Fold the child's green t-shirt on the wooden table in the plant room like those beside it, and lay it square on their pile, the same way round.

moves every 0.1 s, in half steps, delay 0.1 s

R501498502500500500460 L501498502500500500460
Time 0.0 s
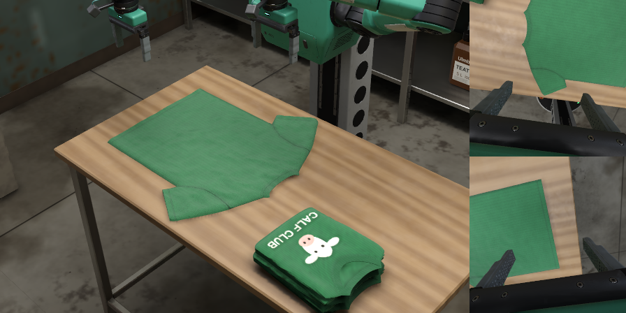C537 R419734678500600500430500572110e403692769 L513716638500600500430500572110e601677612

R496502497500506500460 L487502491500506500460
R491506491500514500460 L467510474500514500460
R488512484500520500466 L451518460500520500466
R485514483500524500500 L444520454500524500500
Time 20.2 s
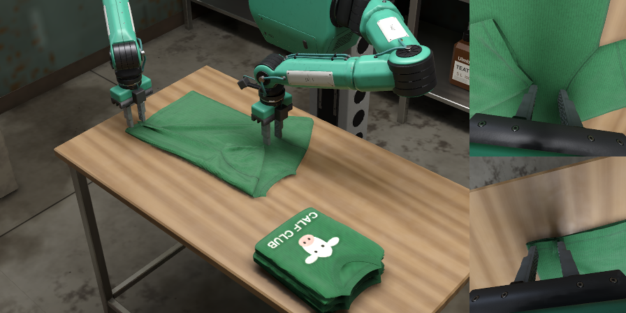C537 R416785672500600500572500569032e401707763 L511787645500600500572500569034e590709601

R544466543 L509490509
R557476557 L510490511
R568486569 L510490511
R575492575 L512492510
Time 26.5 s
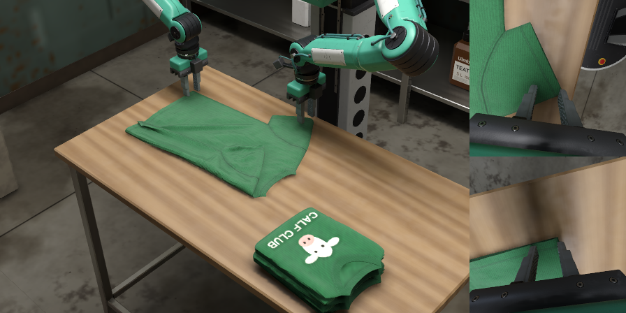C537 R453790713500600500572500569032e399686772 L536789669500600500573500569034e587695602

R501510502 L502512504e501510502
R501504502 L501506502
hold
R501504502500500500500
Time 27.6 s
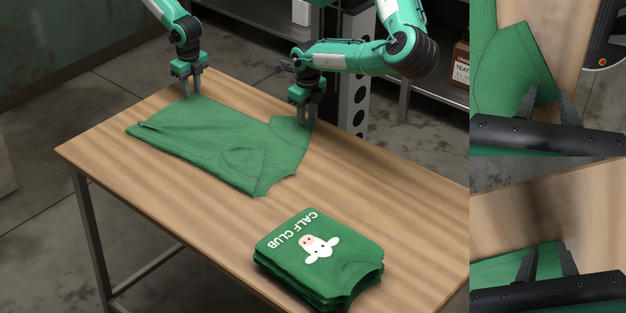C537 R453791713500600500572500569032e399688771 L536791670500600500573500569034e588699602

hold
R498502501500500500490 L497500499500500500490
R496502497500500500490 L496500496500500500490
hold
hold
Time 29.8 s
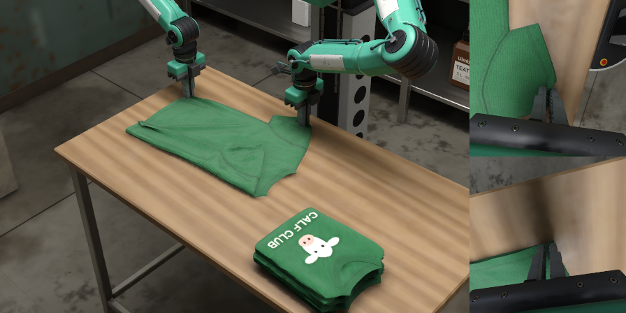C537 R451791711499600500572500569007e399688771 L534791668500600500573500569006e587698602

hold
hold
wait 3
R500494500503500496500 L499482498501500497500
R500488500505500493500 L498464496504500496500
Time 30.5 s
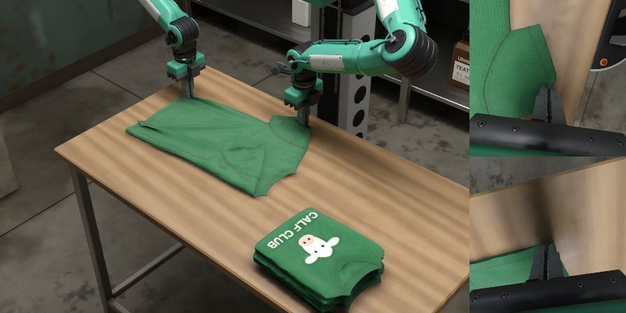C537 R451791711500600500572500569003e399688771 L534791667500600501573499569003e587698602

R500482500507500492500 L496454496506500495500
R500480500507500492500e499480494 L494454496507500492500
R496480497507500492500e499480494 L492454493507500492500
R496480496507500492500 L487456487507500492500
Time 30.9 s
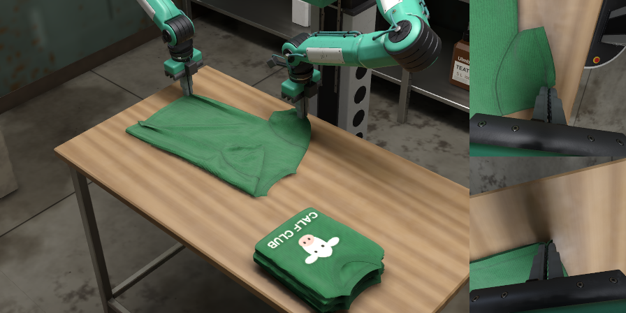C537 R451788711505600505572493569003e399685771 L532782666505600505572493569003e588692601

R495482494509500491500 L481456480509500491500
R494482492509500491500 L480456477508500489500
R492482493509500491500 L475456472508500489500
R491482491508500489500 L471458468509500491500
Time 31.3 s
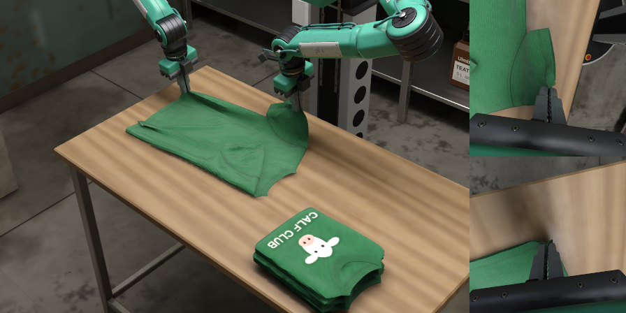C537 R449784709512599512571483568003e399682770 L528772661513599512571483568003e588683600

R489482487510500488500 L464460464511500490500e486472498
R487484487511500490500 L463466461510500488500e475476499
R486486485511500490500 L458470456510502488500e474478497
R486490485510500488500 L456476452509502491500
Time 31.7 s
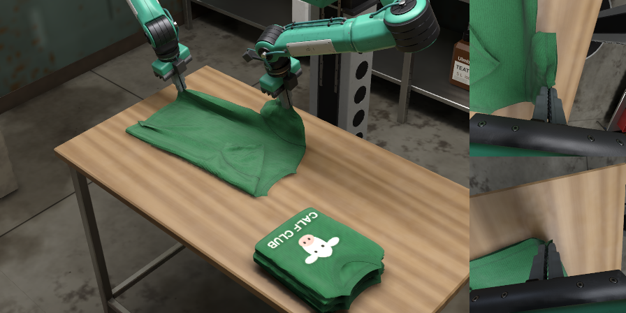C537 R446781706518597518570474567003e399682768 L521765653519597518570474567003e586679600

R486492485510500488500 L453482450509500491500
R486494485510500488500 L453488450510500488500
R485496483511500490500 L453494450510500488500
R483498484511500490500 L452500448510500488500
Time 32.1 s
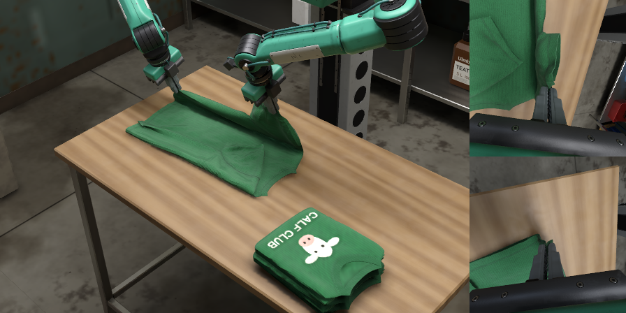C537 R443780702527593526567462564003e400684764 L509762641527593526567462564003e577678600

R484500486508500489500 L455506449508500489500e445506505
R486502485508500489500 L454512452509500491500
R486506485511500490500 L456518457509500491500
R488508486511500490500 L462524459508500489500
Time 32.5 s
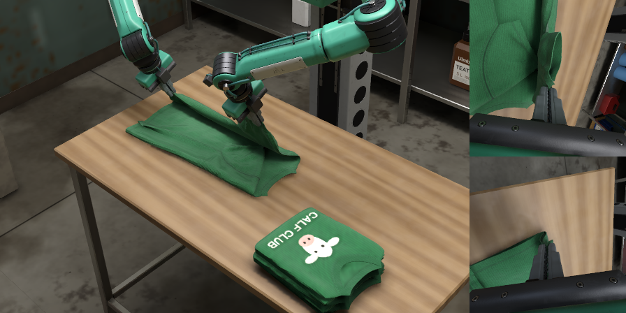C537 R439780698534588532564453561003e402687760 L499765630534588533564453561003e567681601

R489508487509500491500 L465526461508500489500
R489508492509500491500 L471528468509500491500
R496506496505500493500 L482518482
hold
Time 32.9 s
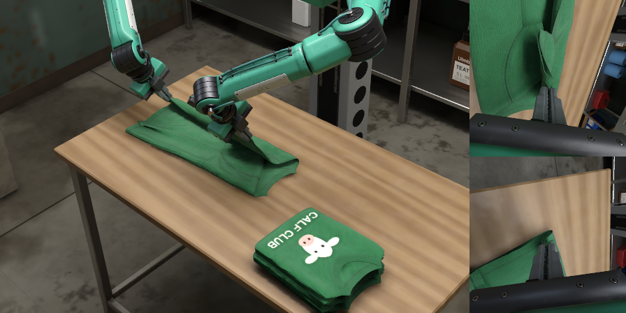C537 R437782696539584538561446558003e403690757 L493770624539584538561446558003e559685603

hold
hold
hold
L500500500
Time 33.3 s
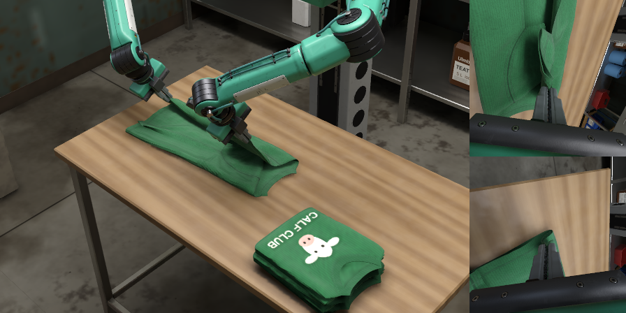C537 R437782696539584537561446558003e403691756 L493770624539584537561446558003e558686603

hold
hold
hold
R497504499504500496500 L494512492504500496500
R493510495507500492500 L484528481507500492500
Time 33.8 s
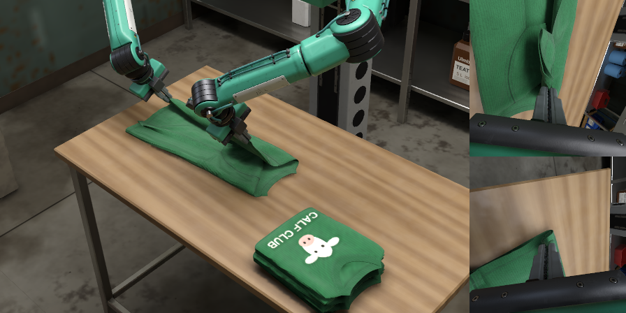C537 R437782696539584537561446558003e403691756 L493770623539584537561446558003e558686603

R494514492509500491500 L479538479508500489500e444532523
R496512496507500492500 L483538484507500492500e446532522
R497510499507500492500e513516478 L490536489507500492500
R500510500507500492500 L495534494507500492500
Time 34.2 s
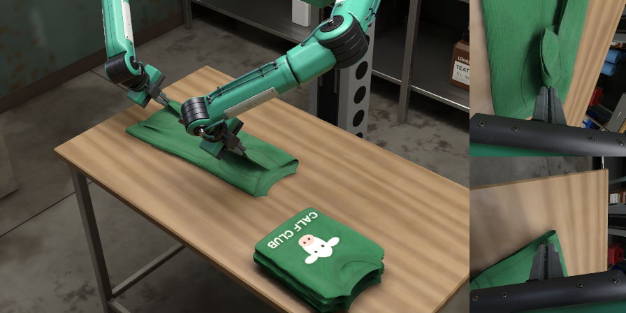C537 R435785694544579542557439555003e406695752 L489777619544579542557439555003e549692607

R502512499508500494500 L496532497505500493500
R500512500506500495500 L499530498506500495500
R501506502503500496500 L500518500
hold
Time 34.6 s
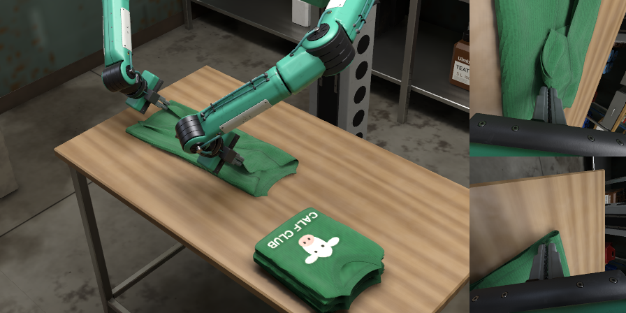C537 R435788694548575546554433551003e408698749 L488785618548574547554433551003e542699611

hold
hold
hold
R501496502493500508513 L501496502490500507513
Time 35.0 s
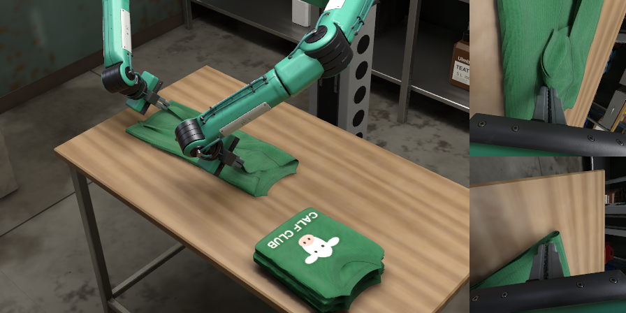C537 R435788694548575546554433551003e408698749 L488785618548574546554433551003e542699611

R501494502484500517500 L501494502483500515500
R501496502478500524500 L500494500478500522500
R498498501476500528500 L499498498476500528500e540468478
R496502496474500529500 L495502494474500529500
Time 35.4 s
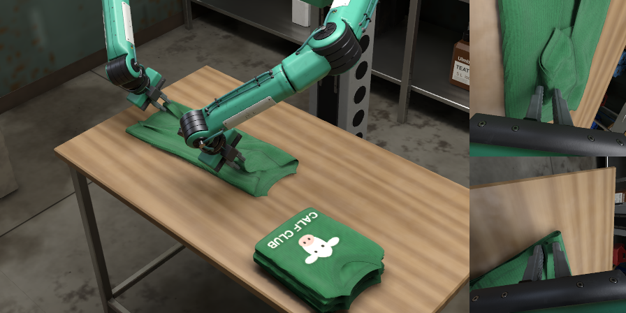C537 R435788694540583538560444557016e405694753 L488785618541583538560444557016e548695608

R490502494473500527500 L491502491474500529500
R489502487475500526500 L486502489475500526500
R483502484475500526500 L481500485475500526500
R482500478476500523500 L477498480478500524500
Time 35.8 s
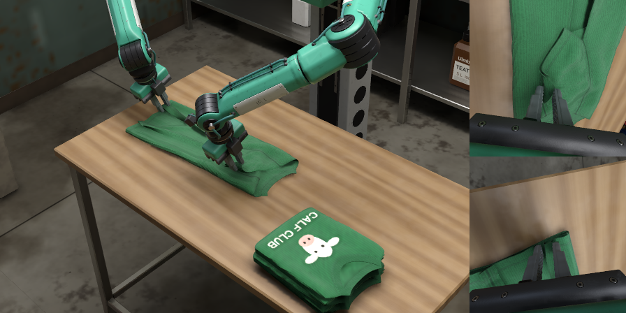C537 R433788692521596520569471566016e402686759 L485786615521596519569471566016e557689604

R478496478479500521500e498480501 L475496477480500523500
R475494477483500520500e500482496 L472494476481500521500
R474486475484500517500e499482498 L474490475482500518500
R476476478487500513500e498482501 L479482481488500512500
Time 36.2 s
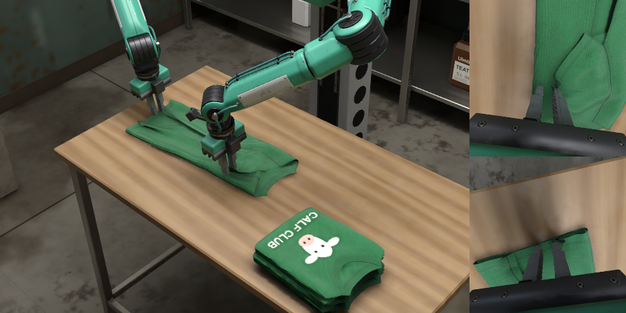C537 R428788686506600506572492569016e402682759 L480785610506600505572492569016e560686603

R478462482492500511500 L481470489491500509500
R484452486496500506500 L488462499e497478499
R488450488 L494462505e497480499
R492466493 L498474505e496490500
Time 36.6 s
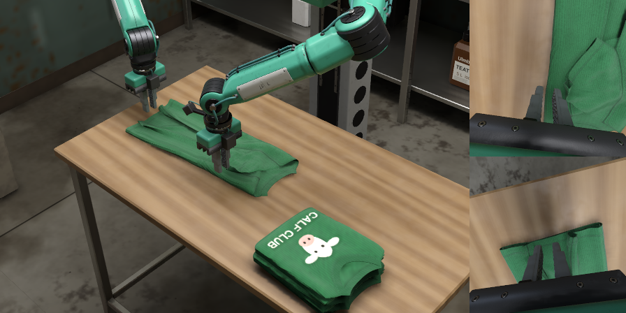C537 R424781683500600500572500569016e401678759 L476780608500600500573500569016e560684602

Le492498502
R500496500
R501498502
hold
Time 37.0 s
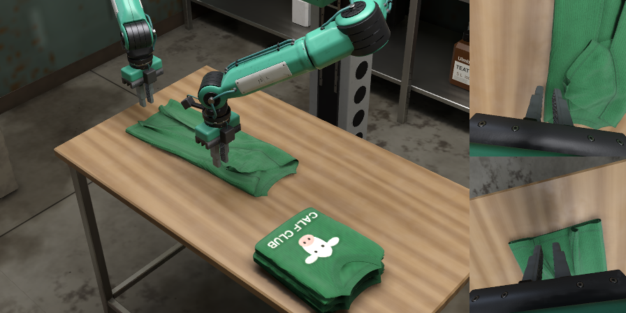C537 R423777682500600500572500569016e401676760 L476777608500600500573500569016e560681602

hold
R499496498499492498516 L499496516501492502516
R495496494499486498500 L497494530499484503500
R494496492499480498500 L495492540499480503500
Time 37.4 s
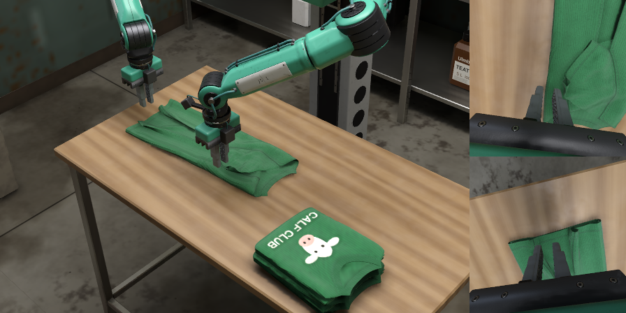C537 R423777681500600500571500570023e401676760 L476777609500600500571500570020e560681602

R493496490501478497500 L495492545499478503500
R493496490501476497500 L494492547499476503500
R493498490500474496500 L493494553501474502500
R492498488498470496500 L490494556502470504500
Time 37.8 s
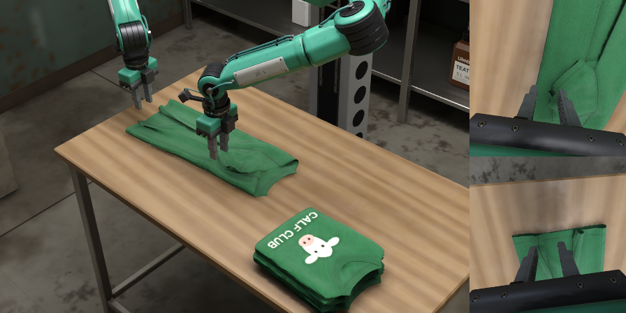C537 R421777679502600501557498582032e401677759 L474776619498600499557502582032e558681603

R492498488498468496500 L489494559500470504500e480500505
R492496488500468496500 L488494562500468504500e472496507
R492498488501468497500 L485494565500466504500
R492498488501466497500 L484496566500466504500
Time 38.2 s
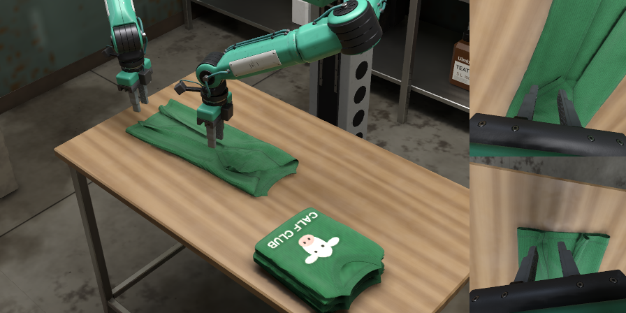C537 R419776676505600501537497593032e402679757 L472775632495600499537503593032e554681604

R492498488500464496500 L480496568500464504500
R492500488500464496500 L481498570500464504500
R495500489500464496500 L477500571500464504500
R495502489500462496500 L475500571500462504500e447516524
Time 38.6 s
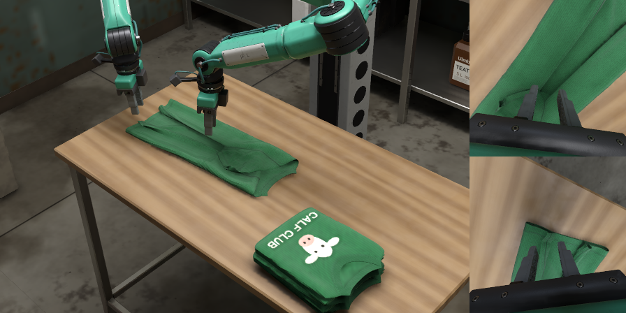C537 R418777674507600503515496599032e403680755 L468775644493600497515504599032e548683606

R496502491498462496500 L474502569500462504500e449512523
R496502491498462496500 L473502571500462504500
R496504493500464496500e509510478 L473506571500462504500
R496502493500464496500e509510478 L469504569500464504500
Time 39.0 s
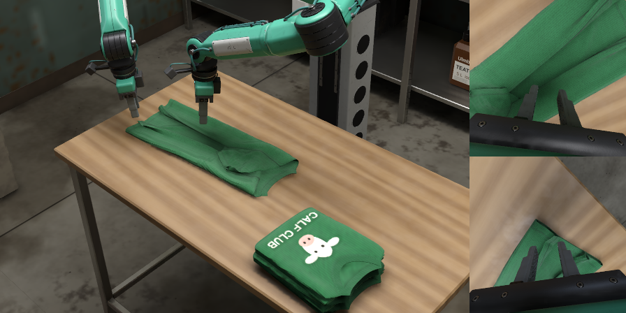C537 R416778671509599505488497599032e404683753 L462776658491599495488504599032e538686611

R496504493500464496500e509512482 L468508567500464504500
R499506494500464496500 L468508565500464504500
R499504494501466497500 L468508565500466504500
R500506496501468497500 L469508560500468504500
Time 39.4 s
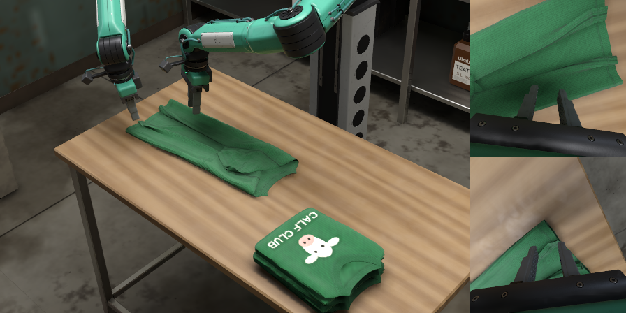C537 R415779669512599508459497591032e406685749 L455777674489599492459503591032e524692621

R500504496498468496500 L468508558500468504500e452522544
R501506497498470496500 L469508555500470504500e455520545
R503506496501474497500 L470508553500474504500e458522545
R504506498501474497500 L473510549500474504500e465524542
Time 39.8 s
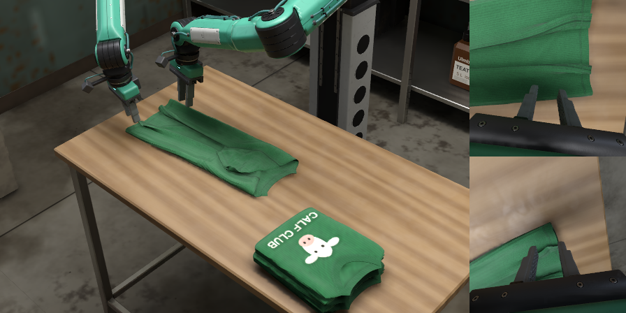C537 R415780668512599510442499581032e406686748 L448779685489599489442502581032e516695627

R503504496499476498500 L475510544502476504500e469522540
R504504498499480498500 L476508541501480502500
R504504498499482498500 L478506533499482503500
L487502520
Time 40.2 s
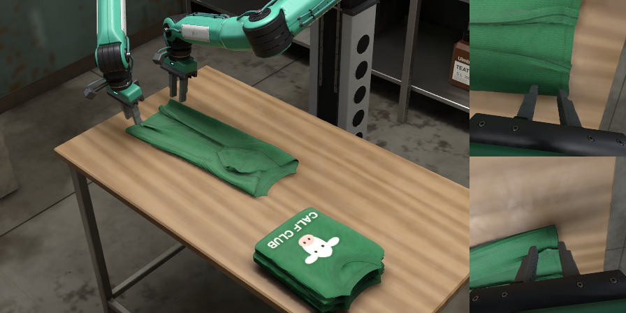C537 R415782668512599512428500569032e408688746 L442782695489599487428501569032e508700638

R503498501500496500500
R503498501
L504498500
hold
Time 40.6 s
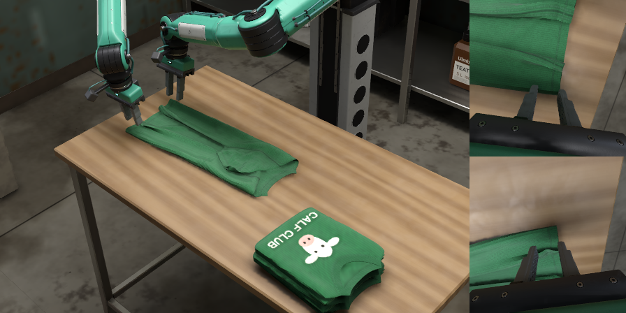C537 R415782668512599512425501567032e408688746 L441782697489598487426500567032e507700639

hold
hold
L504500498
hold
hold
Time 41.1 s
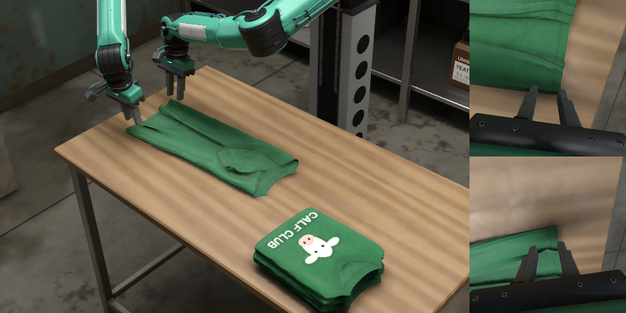C537 R415782668512599512425501567032e408688746 L441782696488598487426500567032e508700638

hold
R503504501 L500502500
R502510499 L496508497
R502518499 L494516496
R502522499 L494520496
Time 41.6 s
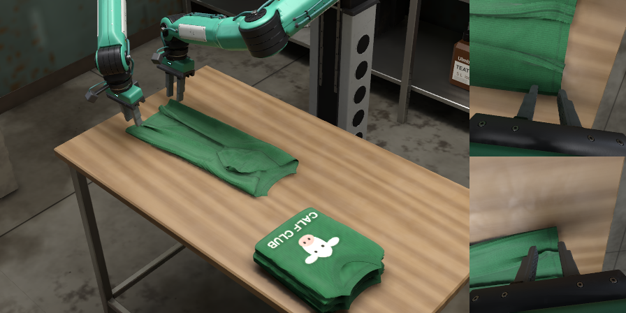C537 R415783668512598512426501567032e408689745 L440783696488598487426500567032e508701639

R502526499 L496524496
R501526497 L496526497
R502520499 L499524498
R502514499 L502518499
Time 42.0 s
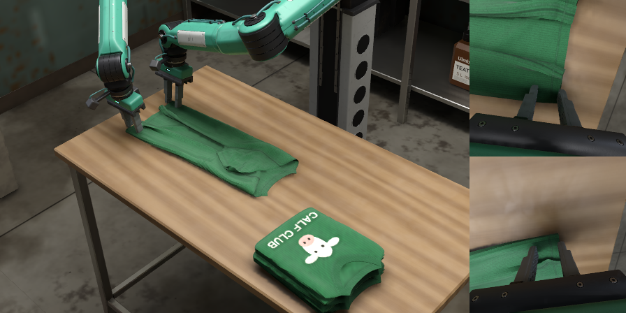C537 R415789667512598513426501567032e409693744 L439788695489598487426500567032e508704640

hold
hold
hold
hold
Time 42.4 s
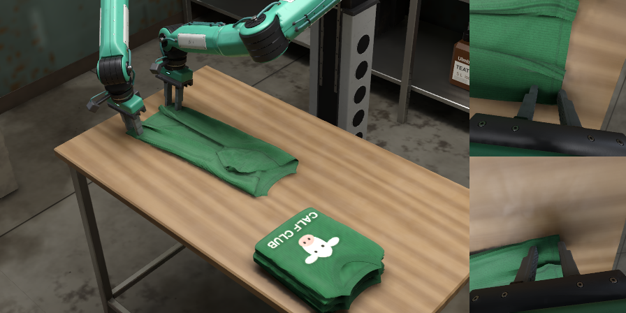C537 R415791667512599512426500567032e410694743 L439790695488598487426500567032e508706641

R505502497500500500490 L505504497500500500490
R509502496500500500490 L508504494500500500490
R507502496500500500490 L508504494500500500490
hold
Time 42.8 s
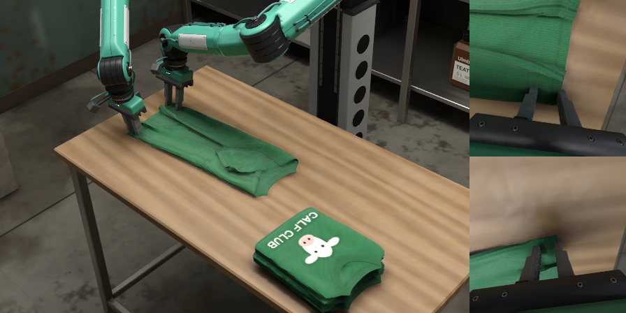C537 R415791666512599512426500567023e410694743 L439790695488598487426499567030e508706640

L505504497499498498490
hold
R504502503500500500509 L503504501499500498503
hold
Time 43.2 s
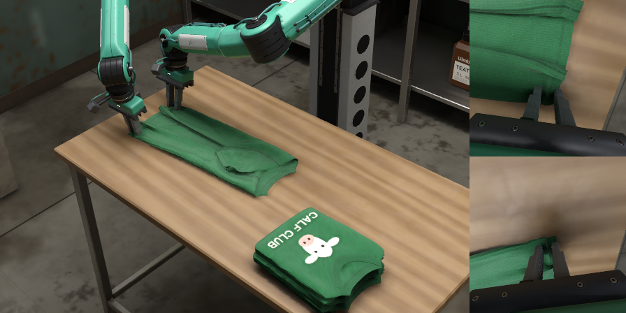C537 R415791666512599512426500567014e410694743 L439790695488598487425500567021e508706640

R503502501 L504504498
L504504498500500500500
hold
R503502501502500499490 L504504498500500500490
R506502499502500499490 L507504496500500500490e499496498
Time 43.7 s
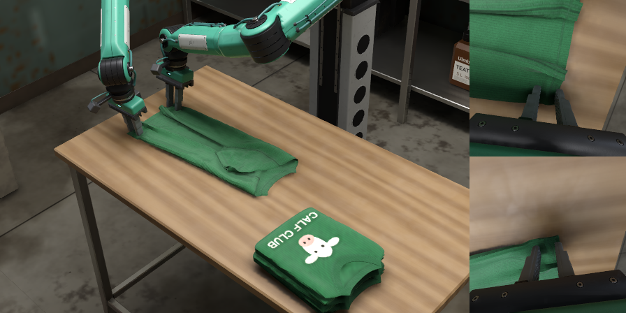C537 R415791666511599512426500567023e410694743 L439790695488598487426500567024e508706640

R508502498500500500490 L508504494
R508502498
R504502500500500500504 L505504497
hold
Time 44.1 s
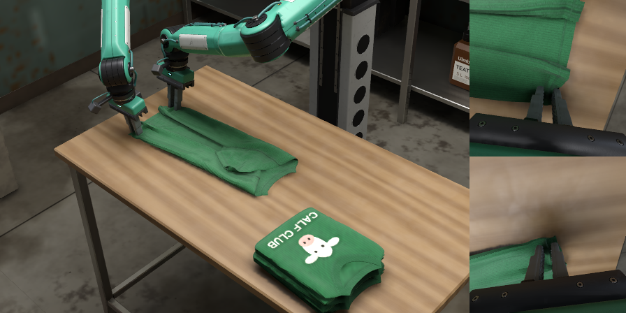C537 R416791666511599513426500567013e411694742 L440790694488598487426500567014e508705639

hold
L504504498499500498503
hold
hold
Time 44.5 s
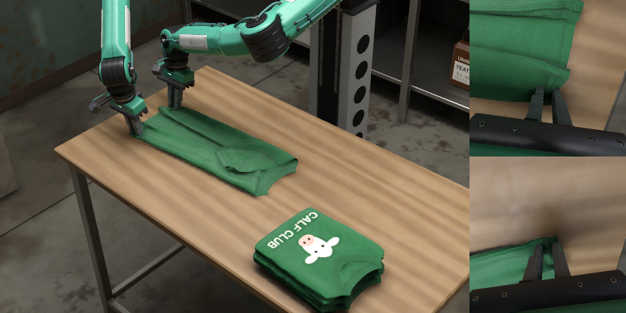C537 R416791666512599513425500567016e411694742 L440790694488599487426500567017e508705639

L504504498500500500497
R503502501500500500492 L504504498500500500492
R506502499500500500492 L505504497498500501493
R507502496500500500493 L507504496
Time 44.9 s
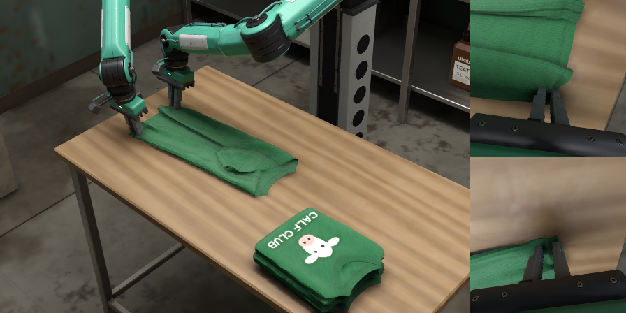C537 R416791666512599513425500567014e411694742 L440790694489599488426500567008e509705639

L507504496500500500495
R506502499500500500495 L507504496
hold
hold
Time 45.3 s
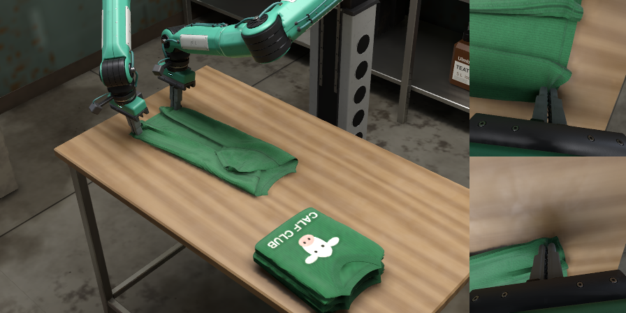C537 R417791665511599513425500567002e411694741 L440790694488598487426499567003e509705639

hold
R504494500 L505496497
R506486499 L507488496
R507476496503500501500 L506480495
R509468496504500503500 L508470494502500504500
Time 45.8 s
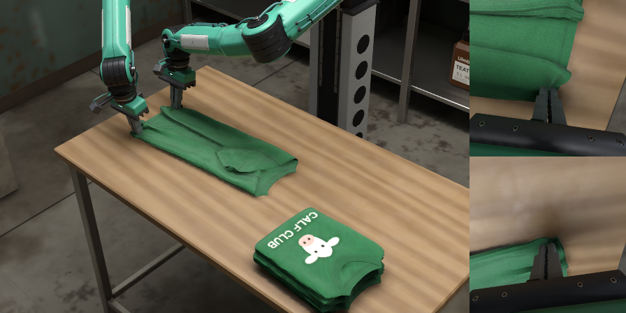C537 R417790665511599513425500567002e411693742 L441789693488598487426500567003e509704638

R513462491504500503500 L513460491
R517458489504500503500 L516456488504500504500
R521452483504500504500 L519454484504500504500
R524450481505500506500 L524452481505500506500e530472461
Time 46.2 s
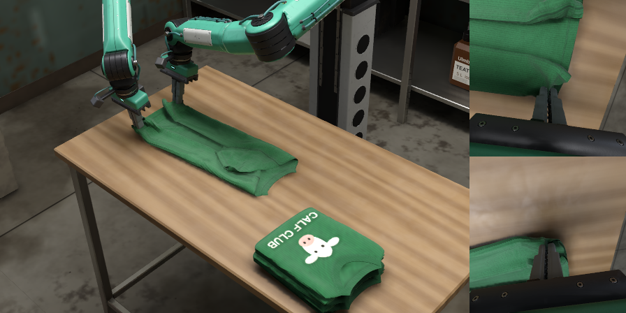C537 R419783663510598515425497567002e411689740 L443782691486598489426497567003e512701633

R529450477506500508500 L529450477505500506500e535472458
R532450475506500508500 L531450473508500507500e544474454
R535452472506500508500 L534454470508500507500e548474454
R538454468506500508500 L538456468506500508500e555478453
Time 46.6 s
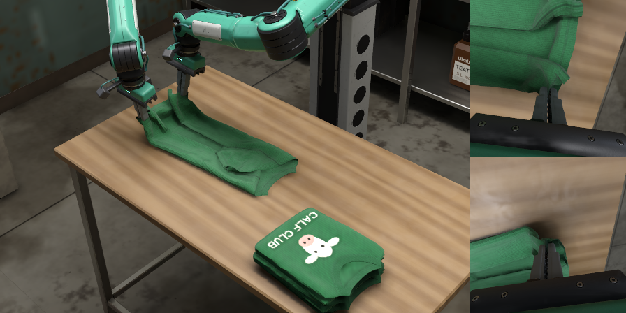C537 R424773658505598519426491566002e414683734 L448772687481598493426490567003e520695624

R539458467508500507500 L539460467505500506500e557482456
R539464467507500505500 L539464467505500506500e556484461
R537470471505500506500 L537470471504500504500
R532476475503500505500 L532476475504500504500
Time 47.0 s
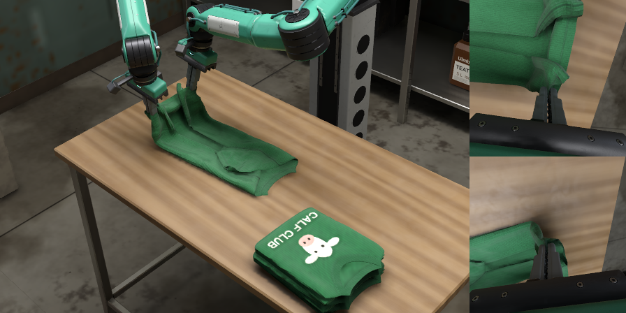C537 R432764651500597524426484566002e420679725 L456764680476597498427483566003e531690615

R526482480503500505500 L526482480504500503500
R519486484 L519488484504500503500
R512492492501500502500 L510494493
hold
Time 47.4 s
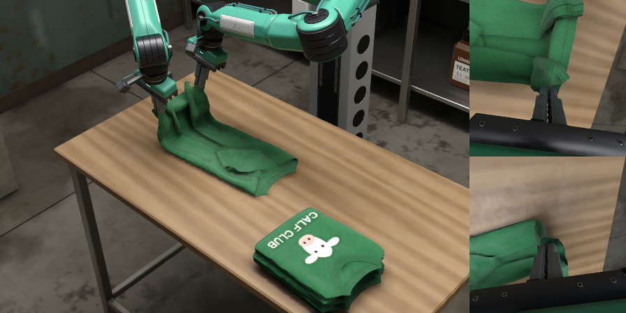C537 R437760646497596526427480565002e425677720 L461760675474596501427480565003e540689610

hold
hold
L501498502
hold
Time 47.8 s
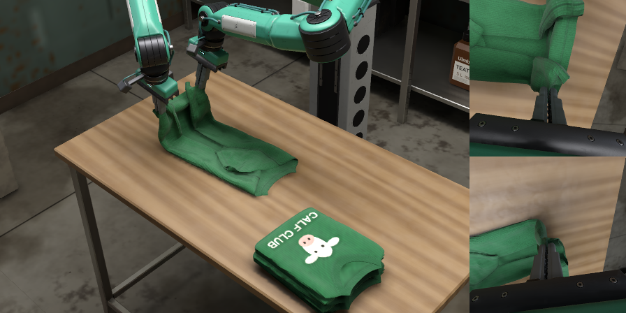C537 R438760646496596526427480565002e426677719 L462760674473596501427479565003e541689610

B500504500
B499514500
B498528500
B497542500
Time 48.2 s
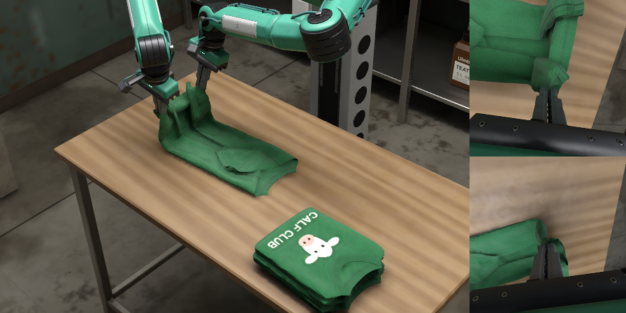C537 R439760645497597526427480565002e427677718 L463760673474597501427480565003e543689608

B496553500
L507498496501500502500 B496560499
B496561499
B496557500
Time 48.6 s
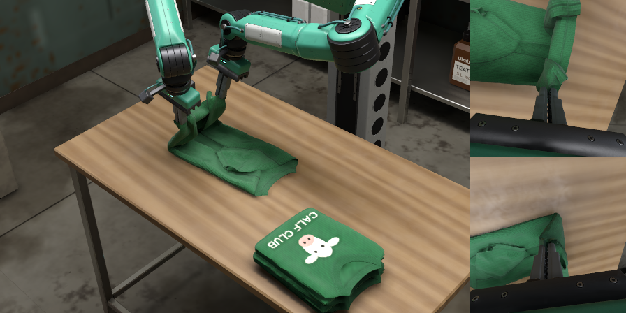C537 R457760628496596526427479565002e447677700 L481760657473596501427479565003e562689590

B496551500
B497540500
R497498508500500500500 B498527500
hold
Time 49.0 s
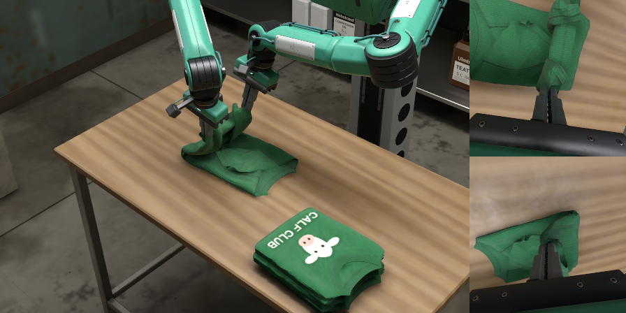C537 R471760616496596526427479565002e458677690 L495760644473596501427479565003e573689580

hold
hold
R499498503
hold
